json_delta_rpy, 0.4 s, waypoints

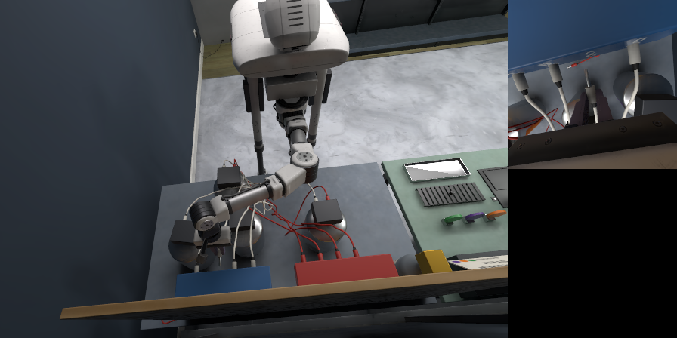R 791 -333 1075, 20 0 -98, -1 -100 0, 15. Base. Camera 1007 -155 1910, -54 -3 -84, 8 99 -9

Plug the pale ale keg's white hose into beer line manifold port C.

{"arm": {"position": {"x": 2.3, "y": -10.2, "z": 1.9}, "rotation": {"roll": -0.4, "pitch": 1.1, "yaw": -0.1}, "grip": 0.00}, "base": {"forward": -0.1, "left": 0.0, "turn_left": 0.0}}
